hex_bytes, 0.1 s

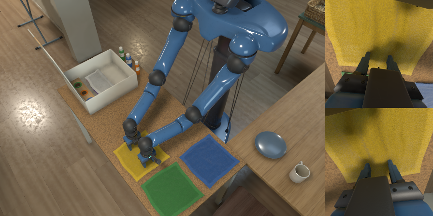R -204 1393 745, -1 100 0, -78 -1 -62, 51. L -114 1392 632, 0 100 0, 78 0 62, 50. Base. Camera 1408, -2 81 59, 100 2 0

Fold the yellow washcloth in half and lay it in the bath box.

80080180080E8008007DB80080180080E7FF800801800800800
